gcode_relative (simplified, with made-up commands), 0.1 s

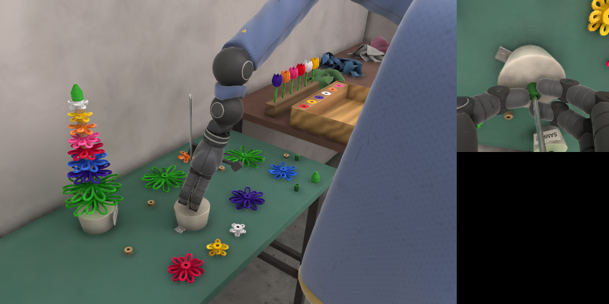R 575 91 63, 15 29 -94, -65 75 12, 2, tips 0 -15 159, 15 14 161, -15 6 158. Camera -119 553 674, 67 -56 -49, -63 -78 3

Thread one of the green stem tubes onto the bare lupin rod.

G91 G1 X0.0 Y0.1 Z1.3 A0.0 B0.0 C0.0 S0.0
M100 (thumb) 0.0 -3.0 2.3
M100 (index) 0.0 4.0 2.4
